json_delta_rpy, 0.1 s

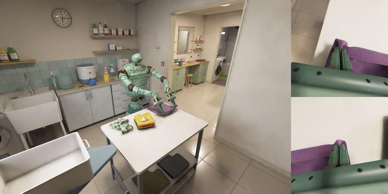R 732 -117 878, 65 -1 -76, 0 -100 2, 4. L 730 108 876, 65 -1 -76, 0 -100 1, 4. Base. Camera 1679 -1094 1637, -72 56 -40, 62 78 -2

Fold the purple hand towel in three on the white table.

{"right": {"grip": 0.03}, "left": {"grip": 0.03}}
